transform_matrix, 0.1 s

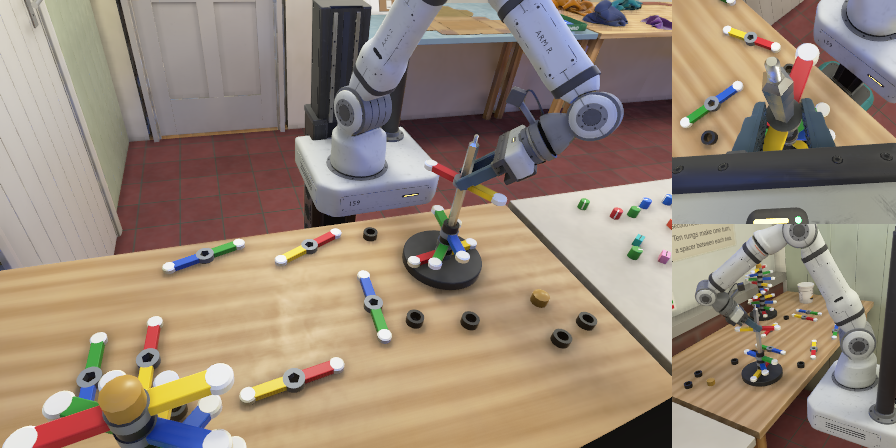R 421 71 1104, -45 -54 -71, -77 64 0, 35. Base. Camera 983 -379 1522, -73 26 -63, 30 95 5
matrix: -0.448 -0.771 -0.453 0.421 -0.545 0.637 -0.545 0.071 0.709 0.003 -0.706 1.104; gripper: 0.035
base: 0.000 0.000 0.000

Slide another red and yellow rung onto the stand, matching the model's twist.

matrix: -0.452 -0.769 -0.451 0.421 -0.547 0.639 -0.541 0.071 0.704 0.002 -0.710 1.055; gripper: 0.030
